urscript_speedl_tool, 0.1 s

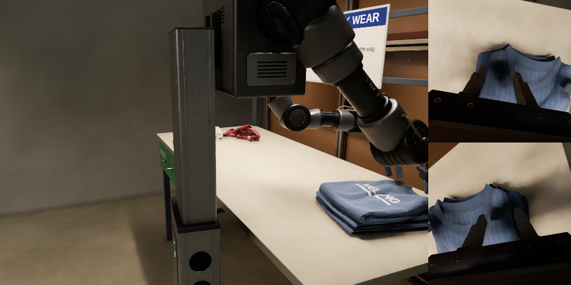R 680 428 989, 24 94 23, 16 20 -97, 50. L 652 426 1186, 30 94 -15, 16 -20 -97, 50. Base. Camera 1340, 0 24 97, 100 1 0

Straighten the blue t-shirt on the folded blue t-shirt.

speedl(in_tool([-0.013, -0.042, -0.091, -0.06, 0.18, -0.06]), a=5) # right
rq_move(69) # right
speedl(in_tool([-0.059, -0.021, -0.081, 0.04, 0.08, 0.03]), a=5) # left
rq_move(140) # left
set_base([0.000, 0.000, 0.00])
